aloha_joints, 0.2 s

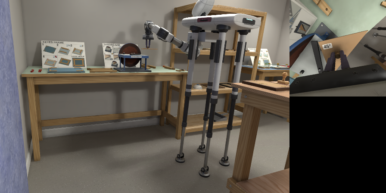R joints -79 113 73 94 65 104 27, 669 213 1072, 0 -1 -100, -75 -66 1, 16. Torso joints 567. Base. Camera -1113 1621 1111, 76 -60 -25, -61 -79 5
[-1.376, 1.966, 1.275, 1.649, 1.131, 1.811, 0.464, 0.15, 0.567, 0.000, 0.000, 0.000]

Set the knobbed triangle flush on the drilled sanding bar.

[-1.329, 1.995, 1.346, 1.422, 1.168, 1.833, 0.402, 0.00, 0.567, 0.000, 0.000, 0.000]
